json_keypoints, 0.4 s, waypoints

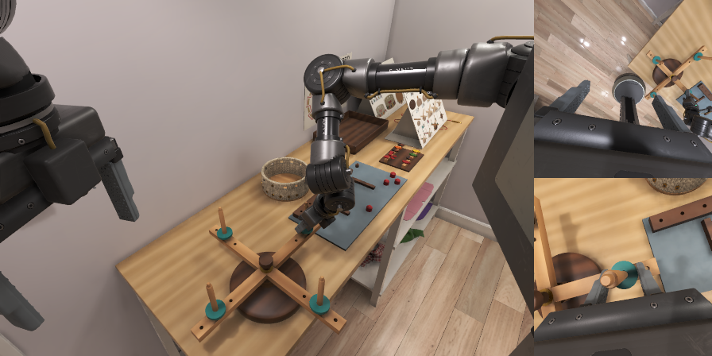R 463 -280 922, 43 -26 -86, -52 -85 0, 47. L 587 236 1352, 0 0 -100, 0 -100 0, 110. Camera 367 357 1552, 25 -78 -58, -96 -28 -5
{"right": {"points": [411.4, -248.2, 1025.2, 480.5, -251.2, 921.6, 445.6, -308.3, 921.6]}, "left": {"points": [587.4, 235.7, 1471.7, 587.4, 170.7, 1351.7, 587.4, 300.7, 1351.7]}}

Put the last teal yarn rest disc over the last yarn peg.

{"right": {"points": [410.6, -248.6, 1023.0, 477.2, -255.6, 919.4, 447.3, -304.5, 919.4]}, "left": {"points": [587.8, 235.2, 1471.7, 587.7, 170.2, 1351.7, 587.9, 300.2, 1351.7]}}
